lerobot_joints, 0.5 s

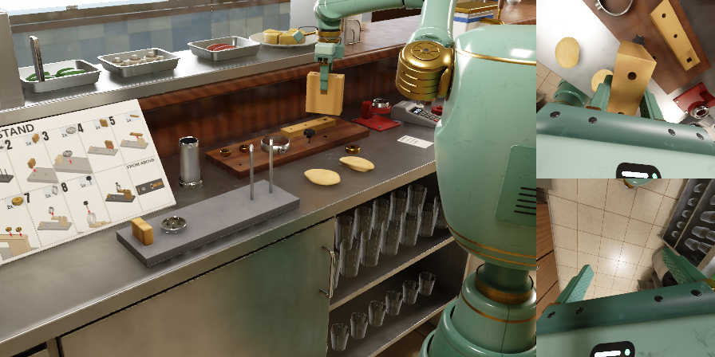R joints 4 137 5 125 154 -78 63, 335 -340 1183, 0 0 -100, 22 98 0, 110. L joints 121 -14 106 103 40 91 -27, 396 472 1122, 0 0 -100, 99 -13 0, 40. Torso joints 379. Base. Camera -1147 356 1557, 89 16 -43, 18 -98 1
{"right_j1.pos": 3.7, "right_j2.pos": 137.2, "right_j3.pos": 4.6, "right_j4.pos": 125.5, "right_j5.pos": 154.4, "right_j6.pos": -78.3, "right_j7.pos": 63.4, "right_grip.pos": 100, "left_j1.pos": 121.1, "left_j2.pos": -13.8, "left_j3.pos": 105.9, "left_j4.pos": 103.2, "left_j5.pos": 40.2, "left_j6.pos": 90.8, "left_j7.pos": -27.1, "left_grip.pos": 36, "t1.pos": 379.3, "forward.pos": 0.0, "left.pos": 0.0, "turn_left.pos": 0.0}

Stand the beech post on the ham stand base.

{"right_j1.pos": 3.4, "right_j2.pos": 137.1, "right_j3.pos": 4.5, "right_j4.pos": 125.6, "right_j5.pos": 154.0, "right_j6.pos": -78.1, "right_j7.pos": 63.5, "right_grip.pos": 100, "left_j1.pos": 127.7, "left_j2.pos": -5.7, "left_j3.pos": 95.1, "left_j4.pos": 117.1, "left_j5.pos": 34.2, "left_j6.pos": 89.2, "left_j7.pos": -27.4, "left_grip.pos": 24, "t1.pos": 380.8, "forward.pos": 0.1, "left.pos": -0.1, "turn_left.pos": 0.0}
